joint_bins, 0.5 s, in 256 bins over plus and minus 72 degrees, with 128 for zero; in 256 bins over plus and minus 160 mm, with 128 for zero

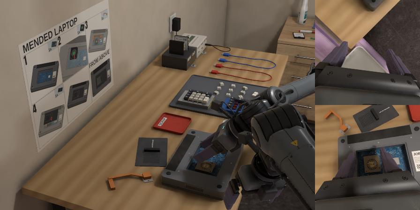R joints 40 15 -67 93 -15 -77 -99, 563 22 77, 68 2 -73, 3 -100 -1, 61. L joints 33 60 -37 129 -84 -22 -93, 390 231 130, 23 -27 -93, -81 -59 -3, 94. Torso joints 411. Camera 312 979 797, 33 -80 -50, -92 -38 0

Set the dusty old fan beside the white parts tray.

127 130 126 131 130 126 130 165 128 128 128 128 128 128 128 255 128
